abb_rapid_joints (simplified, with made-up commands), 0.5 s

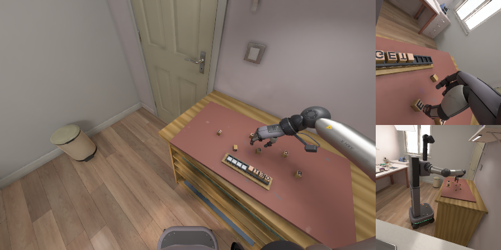R joints 131 81 47 97 129 70 106, 439 -301 931, 6 -1 -100, 20 98 0, 27, tips 13 12 104, 13 66 105, 5 37 62, -8 34 55. Torso joints 725. Base. Head 0 48. Camera 130 -3 1396, 67 0 -74, 0 -100 0
MoveAbsJ [131.0,81.4,46.5,96.9,129.1,70.0,106.4], v10, fine, tool0;
g_MoveTo 27.0;
Set_thumb [12.7,12.0,104.0];
Set_index [12.9,66.5,105.1];
Set_middle [5.4,36.8,62.1];
Set_ring [-8.4,33.6,55.0];
Set_torso [725.1];
Set_base [0.0,0.0,0.0];
Set_head [0.0,47.9];

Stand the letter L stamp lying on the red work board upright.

MoveAbsJ [132.5,88.6,45.4,120.9,107.6,48.6,118.5], v200, fine, tool0;
g_MoveTo 26.9;
Set_thumb [12.7,12.0,105.0];
Set_index [11.9,66.4,105.1];
Set_middle [5.4,36.9,62.3];
Set_ring [-8.4,33.6,56.0];
Set_base [0.0,0.2,0.0];
